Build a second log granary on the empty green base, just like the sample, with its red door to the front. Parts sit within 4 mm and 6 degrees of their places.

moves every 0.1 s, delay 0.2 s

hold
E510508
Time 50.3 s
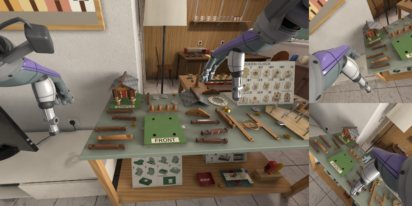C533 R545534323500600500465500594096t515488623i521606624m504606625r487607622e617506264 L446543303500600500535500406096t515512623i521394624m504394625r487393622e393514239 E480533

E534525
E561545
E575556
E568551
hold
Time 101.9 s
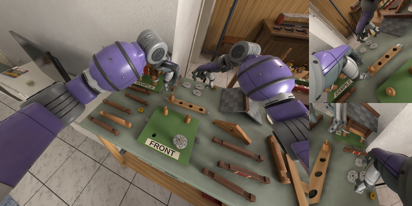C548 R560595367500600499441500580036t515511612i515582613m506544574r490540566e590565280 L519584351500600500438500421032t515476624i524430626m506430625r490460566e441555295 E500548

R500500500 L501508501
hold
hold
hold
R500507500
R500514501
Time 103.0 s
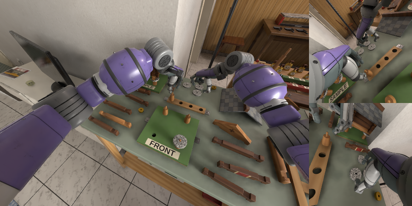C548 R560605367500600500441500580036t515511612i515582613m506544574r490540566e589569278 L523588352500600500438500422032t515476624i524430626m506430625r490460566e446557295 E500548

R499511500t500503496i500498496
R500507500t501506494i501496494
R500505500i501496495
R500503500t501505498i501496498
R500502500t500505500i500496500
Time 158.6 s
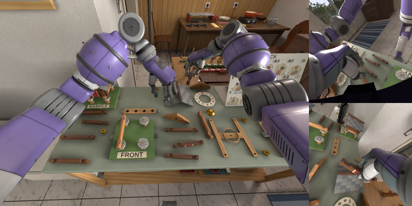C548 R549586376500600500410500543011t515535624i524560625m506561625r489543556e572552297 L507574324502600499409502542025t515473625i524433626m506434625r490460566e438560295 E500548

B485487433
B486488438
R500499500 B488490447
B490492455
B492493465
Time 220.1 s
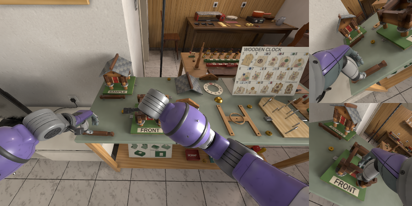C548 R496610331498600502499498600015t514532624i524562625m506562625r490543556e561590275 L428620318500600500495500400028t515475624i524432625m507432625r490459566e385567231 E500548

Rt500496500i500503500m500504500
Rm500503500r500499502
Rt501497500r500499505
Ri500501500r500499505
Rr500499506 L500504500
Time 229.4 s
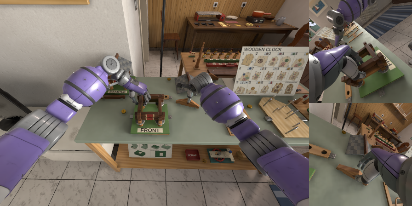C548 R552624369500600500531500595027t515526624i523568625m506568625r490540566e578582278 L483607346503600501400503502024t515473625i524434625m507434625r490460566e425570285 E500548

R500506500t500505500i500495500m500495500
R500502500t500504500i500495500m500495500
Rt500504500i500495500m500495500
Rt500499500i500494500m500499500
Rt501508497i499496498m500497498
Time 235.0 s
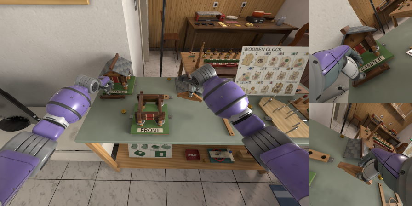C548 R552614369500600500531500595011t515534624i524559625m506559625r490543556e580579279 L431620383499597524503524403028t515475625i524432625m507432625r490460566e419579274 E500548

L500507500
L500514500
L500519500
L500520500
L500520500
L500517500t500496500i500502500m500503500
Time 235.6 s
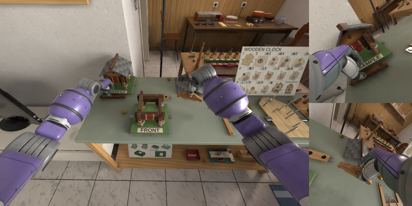C548 R552614369500600500531500595011t515534624i524559625m506559625r490543556e580579279 L431625383499597524503524403028t515475625i524432625m507432625r490460566e420580274 E500548

L500513500t500494500i500505500m500505500
L500511500t500494500m500505500
L500506500t500495500i500505500m500506500
Lt500495500i500505500m500506500
Lt500495500i500505500m500506500
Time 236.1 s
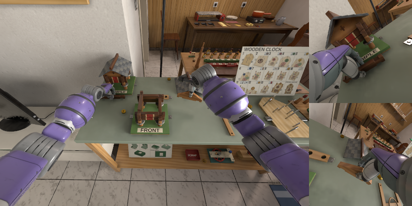C548 R552614369500600500531500595011t515534624i524559625m506559625r490543556e580579279 L431633383499597524503524403018t515469625i524436625m507437626r490460566e423582275 E500548

Lt500500499i500503500m500500499
Lt501491497i499503499m499504498r500500499
Lt501483494i498506497m499508496r500500497
Rt501522492i498488496m500491497 Lt502478492i498509496m499511495
Lr500500497
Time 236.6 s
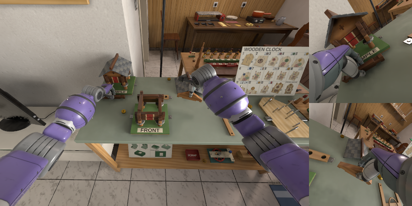C548 R552614369500600500531500595011t515534624i524559625m506559625r490543556e580579279 L431633383499597524503524403013t515467624i524440626m506440625r490460565e423582275 E500548

Lt502480493r500500497
L500499500
Rt503521492i498488495m499489495 L500496500r500500497
L500491500
L500480500r500499497
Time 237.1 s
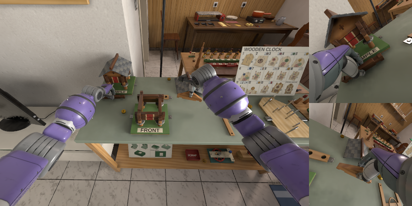C548 R552614369500600500531500595010t513534624i524559626m507561626r490543556e580579279 L431633383499597524503524403011t515466624i524440625m506441625r490460561e423582275 E500548

L500470500
L500469500
L500476500m499509496r500499499
Rt504521492 L499487500
L500495500
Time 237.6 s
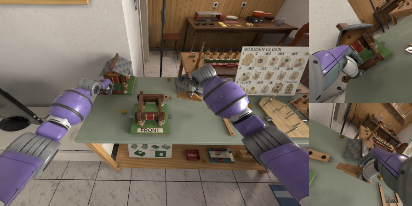C548 R552614369500600500531500595010t513534624i524558625m507560626r490543556e580579279 L431622383499597524503524403011t515466624i524440625m506441625r490459557e420580274 E500548

Lr500499499
hold
R500499499
R502496495500498500500 L504496498500502500500
R505493488500495500500 L510491495500506500500
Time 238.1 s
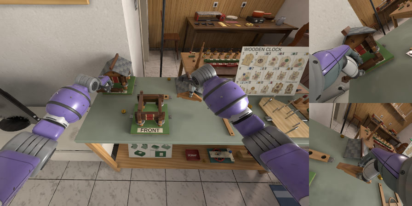C548 R552614369500600500531500595010t514534624i524559625m507560626r490543556e580579279 L431619383499597524503524403011t515466624i524440625m506441625r490457556e419579274 E500548

R510490476500489500500 L518486490499511501500
R512488467500485500500t505521492m499489495 L524483487499515501500e487493497
R514487461500482500500 L528480485499518501500
R514488460499481500500 L529480485499519501500
R515488460499481500500 L530481485499519500500
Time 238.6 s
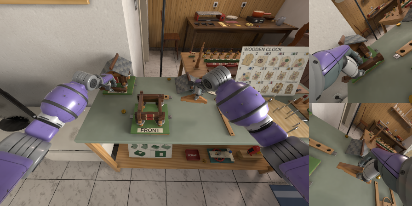C548 R557608356500600501511499599010t515534624i524559625m506560625r490543556e594579269 L441611378503597523482523404011t515466624i524440625m506441625r490457556e414577273 E500548

R514488463499483501500 L529481486498518500500
R511491470499486501500e529482474 L530481485498519501500
R507494480499490500500 L529480486499519501500t501481493m500509496
R504496490500495500500 L529480486499519500500
L529482486498518500500
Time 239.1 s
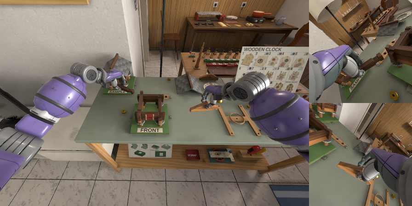C548 R564603339500600500483500599010t515534624i524559625m506560625r490543556e610572254 L457601370508598519450521416011t515466624i524440625m506441625r490457556e412573275 E500548

R500500500 L530484485498518500500
R500500500499500500500 L530487485499519501500
L531493485499519501500
L531498486499519501500
L530502485498518500500
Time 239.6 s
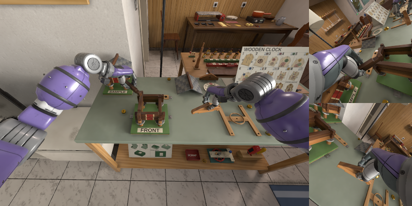C548 R564603338500600500482500598010t515534624i524559625m506560625r490543556e611571254 L472594363512598514426519435011t515466624i524440625m506440625r490457556e414571278 E500548

L530502485498518500500
L530501485499519501500
L529501486499519501500
L530502486499519501500
L531502485499518501500
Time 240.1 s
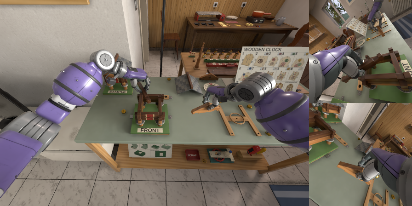C548 R564603338500600500482500598010t515534624i524559625m506560625r490543556e611571254 L489595354514599507407516466011t515466624i524440625m506440625r490457556e423570285 E500548

L531502485499518501500
L529502486499518501500
L525506488499516501500
L519510491499512500500
L511512494499507500500
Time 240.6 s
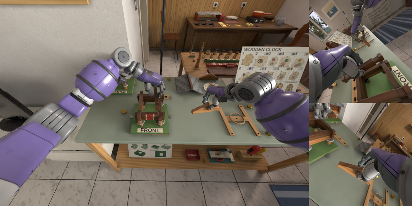C548 R564603338500600500482500598010t515534624i524559625m506560625r490543556e610571254 L505597347514599501401514498011t515466624i524440625m506440625r490457556e435568290 E500548

L504512497
hold
L500503500
hold
hold
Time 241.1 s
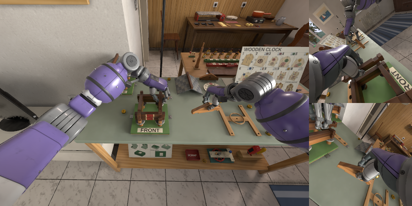C548 R564603338500600500482500598010t515534624i524559625m506560625r490543556e611571254 L508601345514599499401514504011t515466624i524440625m506440625r490457556e438570290 E500548

hold
L499501501500499500500
L500504501501498500500
L500506500501498501500
L500507500
L500507500
L500507500
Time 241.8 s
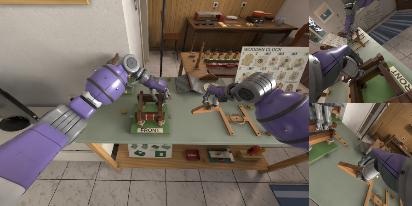C548 R564603338500600500482500598010t515534624i524559625m506560625r490543556e611571254 L508603346513599500401513501011t515466624i524440625m506440625r490457556e437571290 E500548

L500508500500499500500
L500508500
hold
L500501500
hold
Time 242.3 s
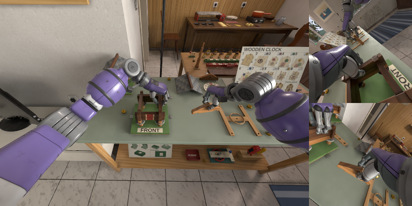C548 R564603338500600500482500598010t515534624i524559625m506560625r490543556e611571254 L508607346513599500401513501012t515467624i524440625m506440625r490457556e438572289 E500548

hold
Rt502521492i497487495 Lt500490497i499504498m500505498
Lt500501500i500501500m500501500
Li500499500m500499500
Lt500501500i500498500m500498500
Lt500501500i500498500m500498500
Lt500502500i500497500m500497500
Lt500504500i500497500m500497500
Li500498500m500497500r500501502
Li500498500m500498500r500501505
Lr500501505
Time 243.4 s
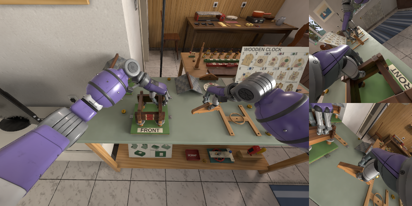C548 R564603338500600500482500598010t514534624i523559625m506560625r490543556e611571254 L508607346513599500401513501022t514472624i524435625m506435625r490457556e438572289 E500548

R496498501 L500495500m500499500r500501505
R489494504500501500500 L500485500t501500500r500501505
R478488508500502500500 L498480500r500501504
R467483512500503500500 L496482500r500501503
R459479514500503500500 L487486498500498500500
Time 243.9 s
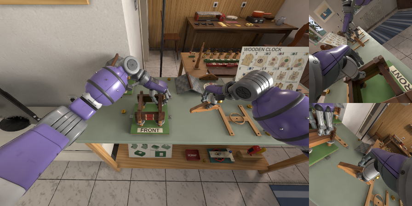C548 R559601339500600500483500599010t514534624i523559625m506560625r490543556e607573258 L508602346513599501401513501024t515472624i524434625m506434625r490459565e437570290 E500548

R457477515500503500500 L473488497500494501500
R456477515501503500500 L460490495499490502500e464498489
R455477515501504500500 L453493494499489503500
R454481515500504500500 L449496494499489503500
R453488516500503500500 L448497494499488503500
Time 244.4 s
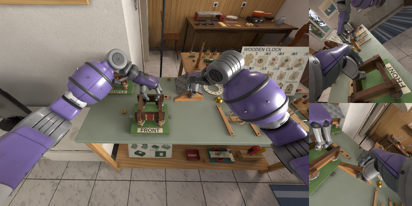C548 R537589347500600500489500599010t514534624i523559625m506560625r490543556e590574277 L492596343510599502401510489024t515472624i524434625m506434625r490460566e423569285 E500548

R453495516500503500500 L448498494498488503500
R452500516501504500500 L449499494498489502500
R451502517501504500500 L448501494499489502500
R451503517501504500500 L448503494499488503500
R456506515501504500500 L449504494499488503500
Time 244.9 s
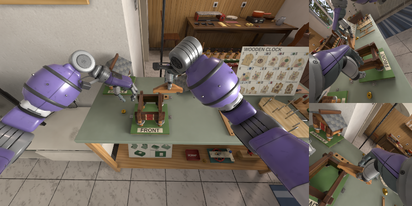C548 R512586355500600500496500600010t514534624i523559625m506560625r490543556e567572290 L465595340505600501406505468024t515472624i524434625m506434625r490460566e405568273 E500548

R464511512500503500500e469494508 L450504494499489503500
R477512508e482497503 L458503495499491503500
R489512505501501501500e492502499 L468502496499493502500
R497509502 L481501497499496501500
R501506500 L492501499500498501500
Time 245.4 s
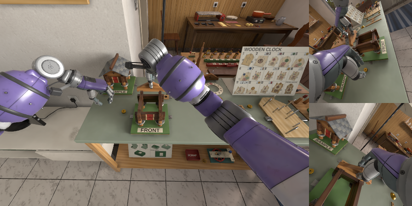C548 R496591361500600500501500600010t514534624i523559625m506560625r490543556e552569293 L441597337500600500413501451024t515472624i524434625m506434625r490460566e393564261 E500548

hold
hold
hold
R500502500
R500504500500501499500
R500506499
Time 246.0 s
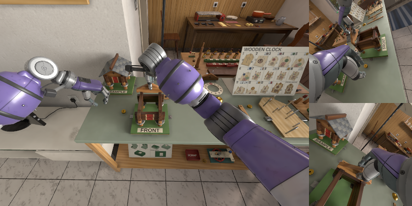C548 R496593361500600501501499600010t514534624i523559625m506560625r490543556e553570293 L439597337500600500414500449024t515472624i524434625m506434625r490460566e392563260 E500548

R500506499501501499500
R500507500
R500507500
R500508500
R500507500
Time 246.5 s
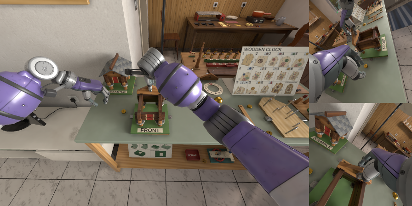C548 R496596361501600502502498600010t514534624i523559625m506560625r490543556e552572292 L439597337500600500414500449024t515472624i524434625m506434625r490460566e392563260 E500548

R500505500
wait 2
Rt502511497i499494498m500494498
Rt500499500i500499500m500499500
Ri500501500m500501500
Rt500499500i500502500m500502500
